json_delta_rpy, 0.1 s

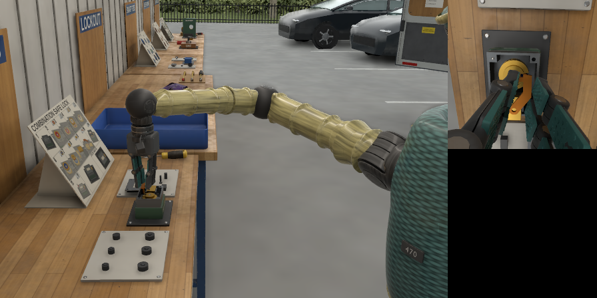R 617 -631 114, -1 0 -100, 78 -63 0, 20. Base. Camera 961 608 660, -41 -85 -33, -90 43 2

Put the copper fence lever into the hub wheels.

{"arm": {"position": {"x": 0.1, "y": 0.7, "z": -1.1}, "grip": 0.13}}
